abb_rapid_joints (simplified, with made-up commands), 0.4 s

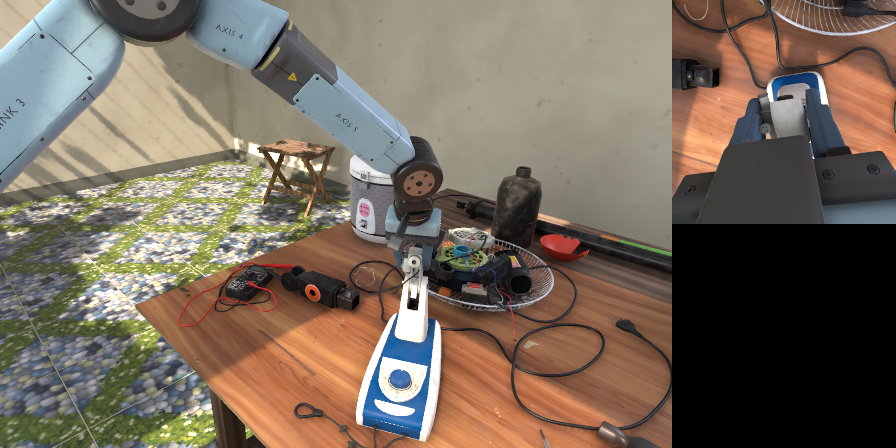R joints 15 43 -7 86 30 40 -70, 931 -209 178, 31 15 -94, 49 -87 3, 43. Camera 292 -642 589, 64 65 -40, 72 -70 1
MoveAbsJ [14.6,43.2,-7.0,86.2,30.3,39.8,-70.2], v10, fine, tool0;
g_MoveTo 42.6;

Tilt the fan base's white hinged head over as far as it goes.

MoveAbsJ [4.2,49.7,-18.4,75.2,17.4,54.8,-55.6], v150, fine, tool0;
g_MoveTo 33.4;
